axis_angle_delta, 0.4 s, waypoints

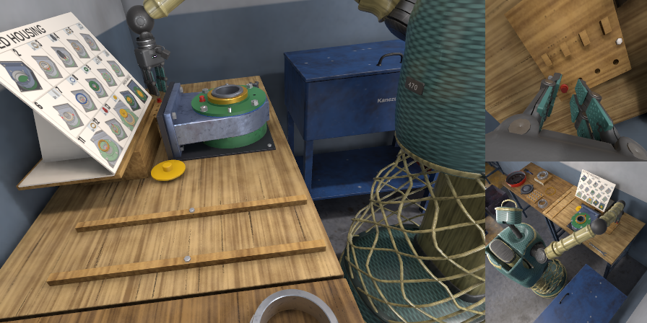R 858 -486 922, 0 0 -100, 76 65 0, 28. Base. Camera 686 601 1266, -8 -83 -55, -98 16 -9

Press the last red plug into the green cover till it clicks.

position: 0.0 0.1 -3.4; rotation: -0.97 0.17 0.15 0.1; gripper: 2.3
base: 0.0 0.0 0.0
